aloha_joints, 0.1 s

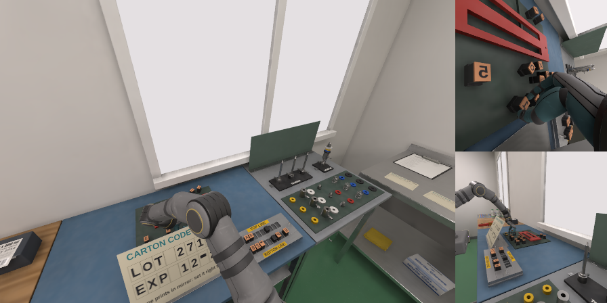R joints -7 51 23 83 -55 74 103, 503 85 47, -32 -11 -94, 54 -84 -8, 14, tips 13 20 105, 13 58 106, 5 36 62. Torso joints 587. Base. Head -26 31. Camera 21 119 742, 77 -38 -52, -45 -90 0
[-0.125, 0.888, 0.400, 1.445, -0.966, 1.293, 1.791, 0.18, 0.013, 0.020, 0.105, 0.013, 0.058, 0.106, 0.005, 0.036, 0.062, 0.587, 0.000, 0.000, 0.000, -0.461, 0.546]

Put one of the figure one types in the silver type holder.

[-0.131, 0.907, 0.392, 1.442, -0.973, 1.279, 1.803, 0.09, 0.013, 0.025, 0.105, 0.013, 0.054, 0.106, 0.005, 0.037, 0.062, 0.587, 0.000, 0.000, 0.000, -0.461, 0.546]
